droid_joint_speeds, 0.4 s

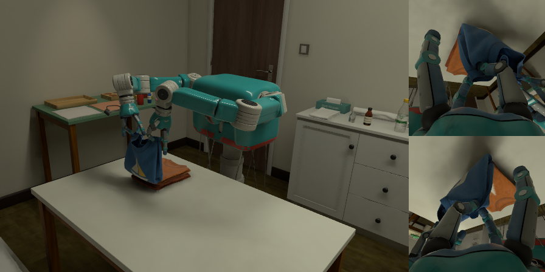R joints 92 29 -60 63 97 -90 -132, 554 -39 208, -2 28 -96, -100 -9 -1, 0, tips 0 -3 122, 75 0 122, 0 11 121, -76 0 121. L joints 89 43 -61 83 -81 87 52, 529 100 213, 5 -28 -96, 99 -11 8, 0, tips 0 9 121, 76 0 122, 0 -5 118, -75 0 122. Torso joints 376. Base. Camera 1164 1118 655, -62 -71 -33, -76 64 3

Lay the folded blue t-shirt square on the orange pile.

[-0.08, 0.09, 0.01, 0.27, -0.01, 0.03, 0.15, 1.00, 0.000, 0.000, 0.000, 0.000, 0.000, 0.000, 0.000, 0.000, 0.000, 0.000, 0.000, 0.000, -0.04, 0.04, 0.00, 0.19, -0.02, -0.04, 0.13, 1.00, 0.000, 0.000, 0.000, 0.000, 0.000, 0.000, 0.000, 0.000, 0.000, 0.000, 0.000, 0.000, 0.000, 0.000, 0.000, 0.000]
